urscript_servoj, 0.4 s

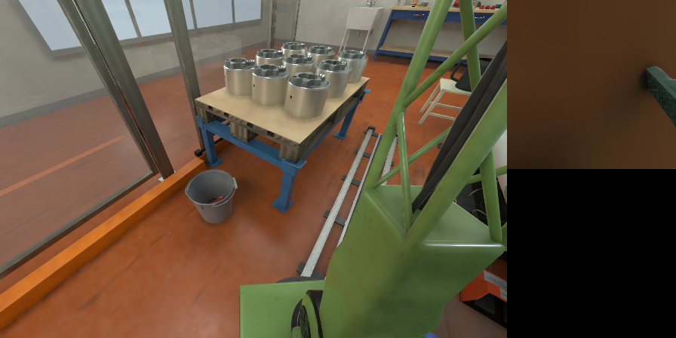R joints 4 8 74 -19 -99 42, 583 43 1549, -27 35 90, -56 70 -44, 104. Torso joints 164. Base. Head -3 44. Camera 23 190 1089, 72 -4 -69, -5 -100 0
servoj([0.0687, 0.1344, 1.2959, -0.3374, -1.7334, 0.7337])
rq_move(0)
set_torso([0.164])
set_base([0.000, 0.000, 0.0000])
set_head([-0.0532, 0.7673])

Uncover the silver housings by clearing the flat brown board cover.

servoj([0.0674, 0.1329, 1.2954, -0.3336, -1.7296, 0.7358])
set_torso([0.165])
set_base([-0.002, 0.002, 0.0283])
set_head([-0.0516, 0.7676])
